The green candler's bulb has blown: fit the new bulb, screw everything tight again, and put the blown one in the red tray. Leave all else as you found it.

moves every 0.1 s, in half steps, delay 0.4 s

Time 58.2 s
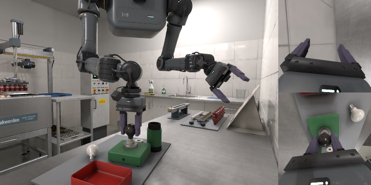C505 R493550391500600500402500520041e437481453 L589511398526558423464580548094e543474525

R502494499500388500500e477480448
R502494499500392500500
R502492499500412500500
R502492499500438500500e492488477
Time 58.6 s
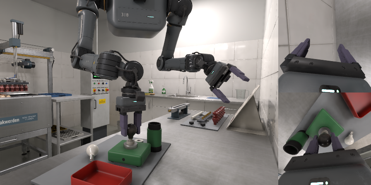C505 R493550391500600500421500439041e435479442 L589511398526558423464580548094e543474525

R500496500500468500500
hold
hold
hold
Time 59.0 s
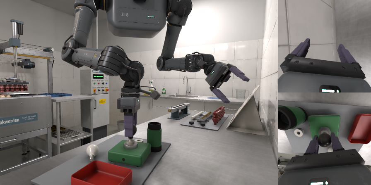C505 R493549391500600500488500401041e430474431 L588511398526558423464580548094e543474525

R500490500
R505478497499500498500e497492485
R511474495498498497500e478462435
R499478498500500500500e467442411
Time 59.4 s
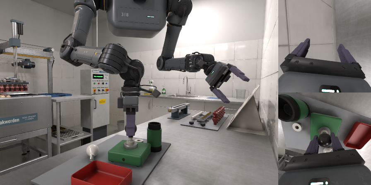C505 R493549391500600500502500400041e429473430 L589511398526558423464580548094e543474525

R486480500e477454441
R483484489501506490500e454472478
R477490462492514470500e403478502
R462500436484522455500e370480532
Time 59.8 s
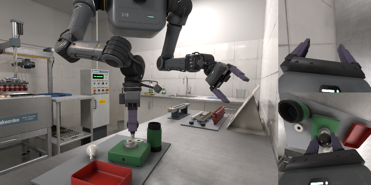C505 R494544391501600498503498400041e428470424 L589511398526558423464580548094e543474525

R456516424483524446500
R457526421483526442500
R453528416483526439500
R452526417486522440500
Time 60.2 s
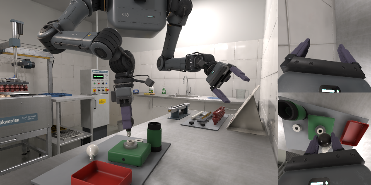C505 R490542385514599494495495400041e415462416 L589511398526558423464580548094e543474525

R451524420487520441500
R456520431491518451500
R465516448495514460500
R479510468498508475500
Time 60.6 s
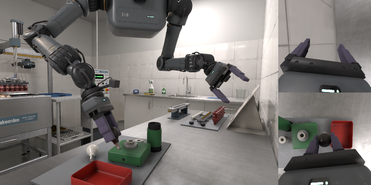C505 R480547368552583479473492404041e394459428 L588511398526558423464580548094e543474525

R488506486498504489500
hold
hold
hold
